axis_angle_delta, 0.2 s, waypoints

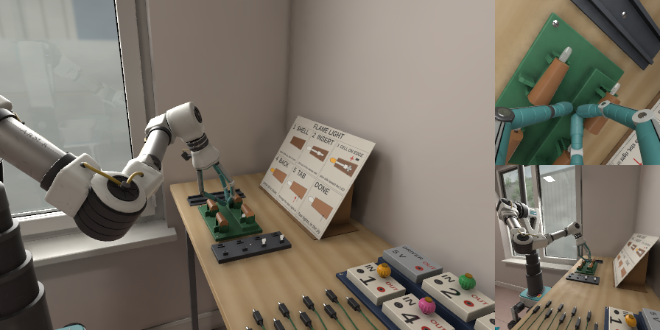R 621 -20 53, 40 4 -91, 91 9 41, 3, tips 0 -13 200, 5 2 197, -5 2 198. Base. Camera 347 -911 492, 34 88 -33, 94 -35 0

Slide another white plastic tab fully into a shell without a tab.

position: 0.3 0.0 0.0; rotation: 0.01 0.02 -1.00 0.6; gripper: 0.0; thumb: 0.0 0.0 0.0; index: -0.4 -0.1 -0.2; middle: 0.3 0.0 -0.1
base: 0.0 0.0 0.0
